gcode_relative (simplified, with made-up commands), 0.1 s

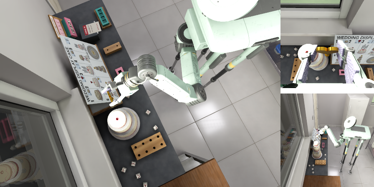R 697 258 457, 67 12 -73, 18 -98 1, 52. Base. Camera 610 451 1287, -5 -21 -98, -97 25 0

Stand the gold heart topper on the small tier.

G91 G1 X0.2 Y22.1 Z6.0 A0.0 B0.0 C0.0 S42.0
